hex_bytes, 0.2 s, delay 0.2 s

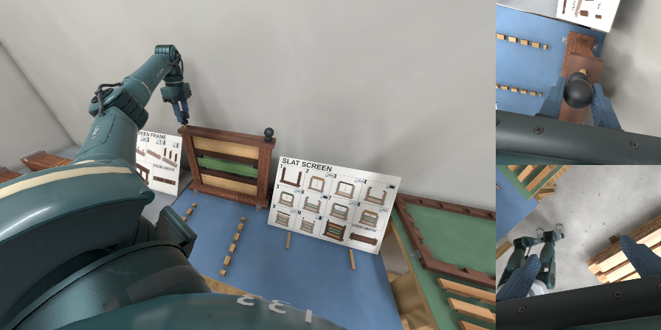R 543 104 -143, 0 100 0, 75 0 -67, 110. L -263 259 650, 1 100 -1, 30 1 95, 34. Base. Head 42 38. Camera 649, 0 61 79, 100 0 0

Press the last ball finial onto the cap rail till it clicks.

800800800800800800000800800800800800800FFF800800800800800
